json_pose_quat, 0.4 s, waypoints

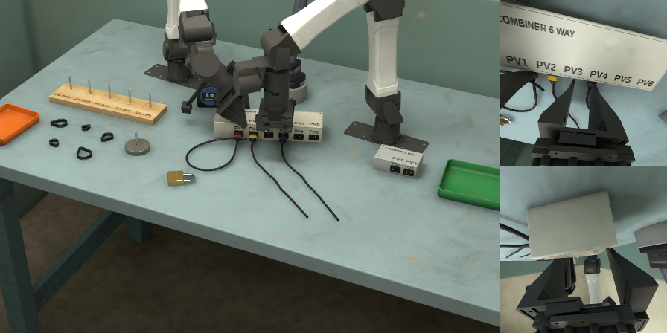R 209 -12 844, -33 70 -63, -90 -43 -1, 75. L 219 83 842, -4 -2 -100, -41 91 0, 30. Camera 1706 857 1885, -72 -41 -57, -50 87 1
{"right": {"position": [0.209, -0.012, 0.844], "rotation": [0.233, -0.763, 0.482, 0.362], "gripper": 0.075}, "left": {"position": [0.219, 0.083, 0.842], "rotation": [0.024, 0.208, -0.978, 0.007], "gripper": 0.030}}

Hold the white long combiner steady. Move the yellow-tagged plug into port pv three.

{"right": {"position": [0.215, -0.024, 0.841], "rotation": [0.244, -0.758, 0.473, 0.376]}, "left": {"position": [0.241, 0.042, 0.845], "rotation": [0.050, 0.216, -0.975, 0.012]}}
